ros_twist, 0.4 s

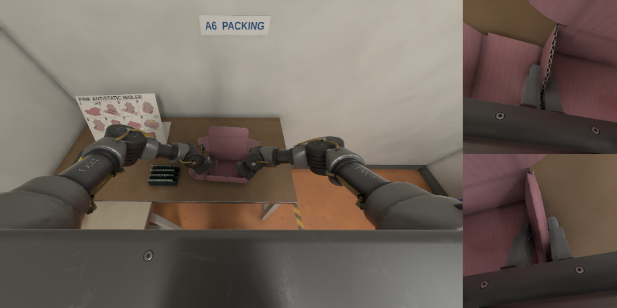R 529 -81 834, 52 -7 -85, -10 -99 2, 22. L 557 127 822, 51 -3 -86, -7 -100 0, 2. Base. Head 0 58. Camera 115 1 1619, 53 0 -85, 0 -100 0

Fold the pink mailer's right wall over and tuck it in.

right_twist: {linear: {x: -0.002, y: -0.009, z: -0.007}, angular: {x: -0.15, y: 0.03, z: -0.09}}
right_gripper: {position: 0.013}
left_twist: {linear: {x: 0.000, y: 0.000, z: 0.000}, angular: {x: 0.00, y: 0.00, z: 0.00}}
left_gripper: {position: 0.000}
cmd_vel: {linear: {x: 0.000, y: 0.000}, angular: {z: 0.002}}
head: {pan: 0.00, tilt: 0.00}
